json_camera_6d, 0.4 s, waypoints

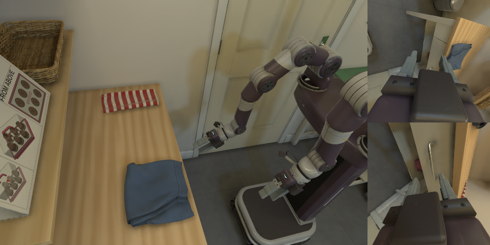R 73 127 1232, -84 49 23, -49 -50 -72, 51. L 307 262 893, -61 65 46, -75 -29 -59, 59. Base. Camera 1755, 7 -69 -72
{"right": {"position": [0.073, 0.127, 1.232], "rotation": [0.237, 0.715, -0.658, -0.486, -0.499, -0.717], "gripper": 0.051}, "left": {"position": [0.307, 0.262, 0.893], "rotation": [0.245, 0.703, -0.667, -0.754, -0.294, -0.587], "gripper": 0.059}, "base": [0.000, 0.000, 0.000]}

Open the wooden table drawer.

{"right": {"position": [0.042, 0.144, 1.239], "rotation": [0.245, 0.709, -0.661, -0.387, -0.554, -0.737], "gripper": 0.051}, "left": {"position": [0.307, 0.262, 0.893], "rotation": [0.245, 0.703, -0.667, -0.754, -0.294, -0.587], "gripper": 0.059}, "base": [0.000, 0.000, 0.000]}
